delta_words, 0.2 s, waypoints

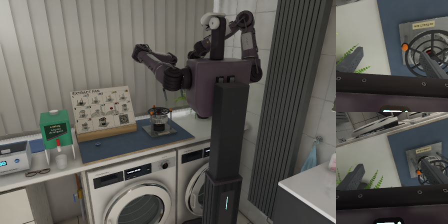R 167 361 1452, 0 100 0, -96 0 -28, 110. L 45 454 1554, 19 98 -4, -96 17 -21, 110. Base. Camera 739, 0 34 94, 100 0 0

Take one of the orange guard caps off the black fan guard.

R right 0 tipaway 0 L left 12 up 4 away 6 tipaway 1 ccw 1 tipleft 6
